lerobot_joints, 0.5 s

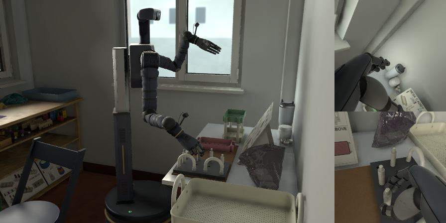R joints -2 -4 74 104 -141 70 172, 301 -547 74, 47 28 -84, 52 -86 0, 31, tips 15 24 124, 24 70 126, 6 69 125, -10 40 66, -22 39 60. L joints 63 39 -25 125 54 -87 121, 540 115 583, 38 -86 -33, -84 -47 25, 96, tips 15 12 123, 21 -106 124, 4 -106 125, -13 -107 122, -28 -104 102. Torso joints 765. Base. Camera -30 -2039 690, 11 96 -25, 99 -11 0
{"right_j1.pos": -2.4, "right_j2.pos": -3.8, "right_j3.pos": 74.4, "right_j4.pos": 104.4, "right_j5.pos": -140.6, "right_j6.pos": 70.1, "right_j7.pos": 172.4, "right_grip.pos": 32, "right_thumb_x.pos": 14.9, "right_thumb_y.pos": 23.6, "right_thumb_z.pos": 124.2, "right_index_x.pos": 23.6, "right_index_y.pos": 69.8, "right_index_z.pos": 125.7, "right_middle_x.pos": 5.8, "right_middle_y.pos": 69.0, "right_middle_z.pos": 124.8, "right_ring_x.pos": -9.7, "right_ring_y.pos": 40.3, "right_ring_z.pos": 66.2, "right_little_x.pos": -21.6, "right_little_y.pos": 39.1, "right_little_z.pos": 59.8, "left_j1.pos": 62.9, "left_j2.pos": 39.3, "left_j3.pos": -25.2, "left_j4.pos": 125.3, "left_j5.pos": 53.9, "left_j6.pos": -87.0, "left_j7.pos": 120.9, "left_grip.pos": 100, "left_thumb_x.pos": 15.0, "left_thumb_y.pos": 12.0, "left_thumb_z.pos": 123.1, "left_index_x.pos": 21.1, "left_index_y.pos": -105.6, "left_index_z.pos": 124.2, "left_middle_x.pos": 4.0, "left_middle_y.pos": -106.2, "left_middle_z.pos": 125.3, "left_ring_x.pos": -12.6, "left_ring_y.pos": -106.9, "left_ring_z.pos": 121.5, "left_little_x.pos": -28.2, "left_little_y.pos": -104.4, "left_little_z.pos": 102.2, "t1.pos": 764.9, "forward.pos": 0.0, "left.pos": 0.0, "turn_left.pos": 0.0}

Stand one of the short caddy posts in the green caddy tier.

{"right_j1.pos": -2.4, "right_j2.pos": -3.8, "right_j3.pos": 74.5, "right_j4.pos": 104.4, "right_j5.pos": -140.6, "right_j6.pos": 70.1, "right_j7.pos": 172.4, "right_grip.pos": 19, "right_thumb_x.pos": 15.0, "right_thumb_y.pos": 32.5, "right_thumb_z.pos": 124.3, "right_index_x.pos": 21.8, "right_index_y.pos": 63.9, "right_index_z.pos": 124.5, "right_middle_x.pos": 4.0, "right_middle_y.pos": 63.2, "right_middle_z.pos": 123.6, "right_ring_x.pos": -9.7, "right_ring_y.pos": 40.3, "right_ring_z.pos": 66.3, "right_little_x.pos": -21.4, "right_little_y.pos": 39.1, "right_little_z.pos": 59.8, "left_j1.pos": 62.9, "left_j2.pos": 39.2, "left_j3.pos": -25.2, "left_j4.pos": 125.3, "left_j5.pos": 53.9, "left_j6.pos": -87.0, "left_j7.pos": 120.9, "left_grip.pos": 100, "left_thumb_x.pos": 15.0, "left_thumb_y.pos": 11.9, "left_thumb_z.pos": 123.1, "left_index_x.pos": 21.1, "left_index_y.pos": -105.6, "left_index_z.pos": 124.2, "left_middle_x.pos": 4.0, "left_middle_y.pos": -106.2, "left_middle_z.pos": 125.3, "left_ring_x.pos": -12.6, "left_ring_y.pos": -106.9, "left_ring_z.pos": 121.5, "left_little_x.pos": -28.2, "left_little_y.pos": -104.4, "left_little_z.pos": 102.2, "t1.pos": 764.9, "forward.pos": 0.0, "left.pos": -0.1, "turn_left.pos": 0.0}
